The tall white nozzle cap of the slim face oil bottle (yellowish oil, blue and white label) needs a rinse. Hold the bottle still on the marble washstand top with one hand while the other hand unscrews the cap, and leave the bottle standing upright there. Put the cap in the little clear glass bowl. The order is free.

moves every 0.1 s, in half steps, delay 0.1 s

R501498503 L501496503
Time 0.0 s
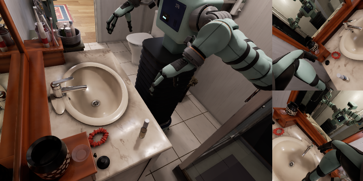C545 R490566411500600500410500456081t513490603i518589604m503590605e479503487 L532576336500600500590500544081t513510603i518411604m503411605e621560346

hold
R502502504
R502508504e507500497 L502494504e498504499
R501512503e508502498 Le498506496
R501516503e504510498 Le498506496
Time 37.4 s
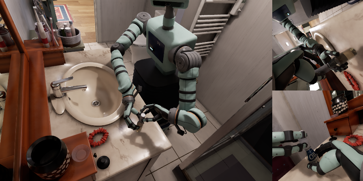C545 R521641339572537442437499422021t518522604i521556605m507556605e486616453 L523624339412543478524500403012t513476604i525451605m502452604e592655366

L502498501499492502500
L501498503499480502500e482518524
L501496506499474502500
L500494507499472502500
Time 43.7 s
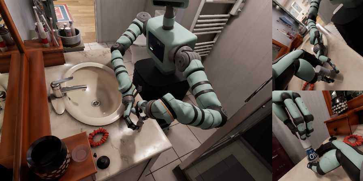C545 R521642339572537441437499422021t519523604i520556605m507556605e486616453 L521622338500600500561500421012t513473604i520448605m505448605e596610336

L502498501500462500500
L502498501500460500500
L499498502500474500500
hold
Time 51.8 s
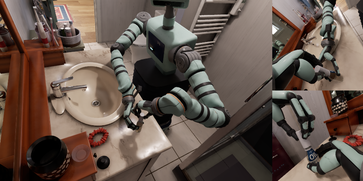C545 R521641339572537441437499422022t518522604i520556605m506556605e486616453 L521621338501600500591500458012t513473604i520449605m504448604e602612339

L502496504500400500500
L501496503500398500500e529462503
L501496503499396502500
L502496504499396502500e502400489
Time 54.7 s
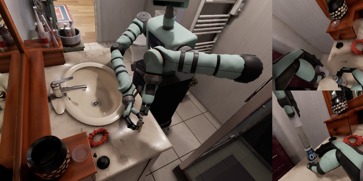C545 R521641339572537441437499422024t518521605i520557606m506557605e486616453 L519609336500600499508501600012t513473604i520449605m506448605e593552347

R503500502t500498500i500502500m500502500 L466490472497506505500t502486495i498507497m499507497
Rt499498500i500502500m500502500 L457488467496506507500t502484495i498508497m499508497
Rt499495500i500506500m500505500 L450488460494506506500t503482493i498509496m499509496e460486507
Rt496490500i500511500m500510500 L442488454494508506500i499509497e452490507
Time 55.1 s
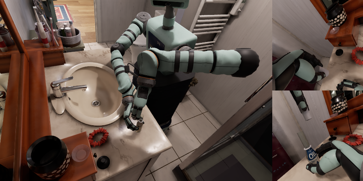C545 R521642339572537441437500422028t519519605i520559605m506559605e486616453 L511607330497600497511503599012t513473604i520449605m505448605e589549348

Rt496486500i500515500m500515500 L435490450493510507500e448492506
R499494504t496489500i500511500m499512500 L431490445493510507500t502483494
R496492509 L429492444493510507500
R490490515t498498500 L431496445490510508500e440518496
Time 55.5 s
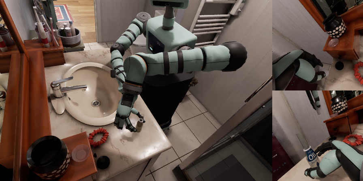C545 R520642339572537441437500422056t515505605i520573606m506573605e485616454 L494606316494600493519508598011t514472604i520449605m505448605e573546351

R480486520 L436496448490510508500e446530491
R475484524 L443500453493510507500e449532493
R471482529 L450502460493508507500e455528496
R469480532 L457500467493506507500e458522501
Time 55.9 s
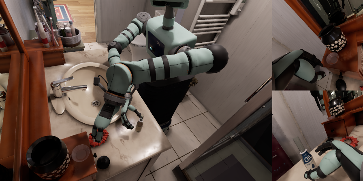C545 R515639343572538441437500423058t513504605i520574605m505575605e478615458 L480606305489599488525514596011t514472604i520449605m505448605e562552349

R470480531 L467498473494506506500e465518503
R475482527 L473500480495506504500e469524499
R481484521 L477500485495504504500e478532493
R486490514 L484500487495502504500e485532490
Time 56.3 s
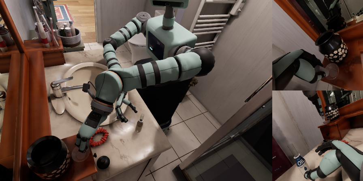C545 R509636348572537441437499423058t513504605i520574605m505575605e473613463 L473607299486598486529517594011t514472604i520449605m505448605e557555350

R492494509 L494498491e492520494
Lt500486495i498508497m500507497
Lt500489497i498507498m500506498
R502496504
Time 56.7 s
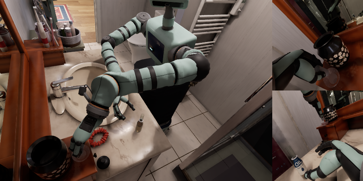C545 R507635350572537441437500422058t513504605i520574605m505575605e470612464 L470608296485598484529520594011t513472604i520449605m505448605e556559348

hold
Lt501488496
hold
hold
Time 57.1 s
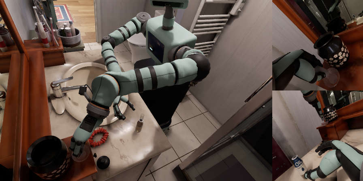C545 R507635350572537441437500422058t513504605i520574605m505575605e470612464 L470608297485598484529520594012t513473604i520450605m505448605e556559348

R501496503
hold
hold
L502504508
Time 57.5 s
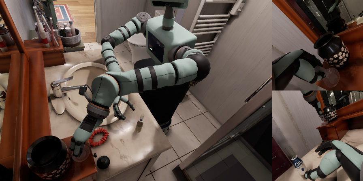C545 R507635350572537441437500422058t513504605i520574605m505575605e470611464 L470608297485598484529520594012t513473604i520449605m505448605e556559348

L501512513
L501516513
L501518510
L502514508
